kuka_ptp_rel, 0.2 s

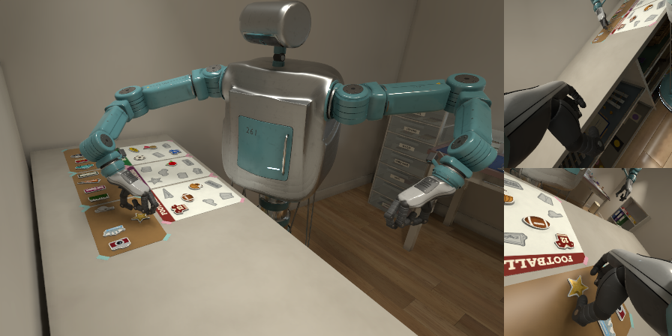R joints 77 50 -83 85 113 -65 -76, 483 -214 21, 0 1 -100, -18 98 1, 30, tips 16 16 107, 16 78 107, 6 44 74. L joints 79 125 -87 124 125 -47 -59, 273 459 132, 0 0 -100, -77 64 0, 28, tips 16 -17 107, 16 -76 107, 6 -44 75. Torso joints 261. Base. Camera 983 429 535, -80 -44 -41, -51 86 7

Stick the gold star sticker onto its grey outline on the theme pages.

R: PTP_REL {A1 -0.13, A2 0.31, A3 -0.04, A4 0.38, A5 -0.57, A6 0.94, A7 1.00}
R: GRIP(30.0)
L: GRIP(28.3)
